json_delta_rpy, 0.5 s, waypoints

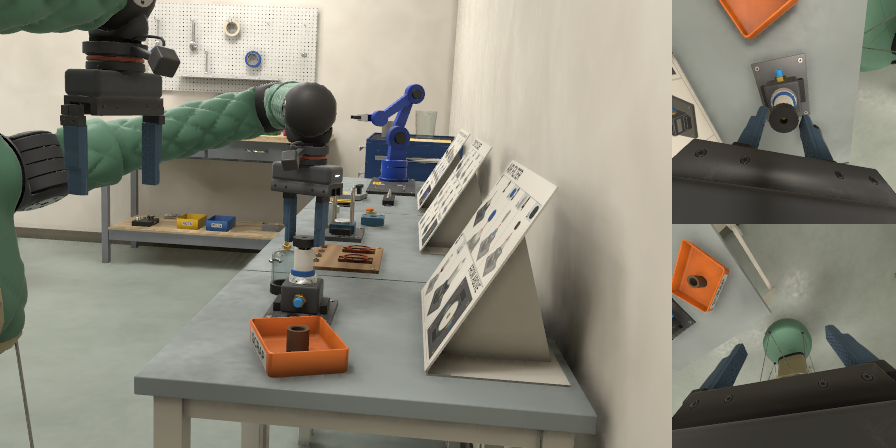R 541 -145 1061, 0 0 -100, -10 -100 0, 110. L 623 252 934, 0 0 -100, -98 19 0, 46. Camera 1039 -846 1166, -31 93 -17, 95 32 5

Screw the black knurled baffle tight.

{"right": {"position": {"x": -0.1, "y": 0.1, "z": 0.1}}, "left": {"position": {"x": 0.4, "y": 0.1, "z": 0.0}, "rotation": {"roll": 0.0, "pitch": -0.2, "yaw": 63.1}}}
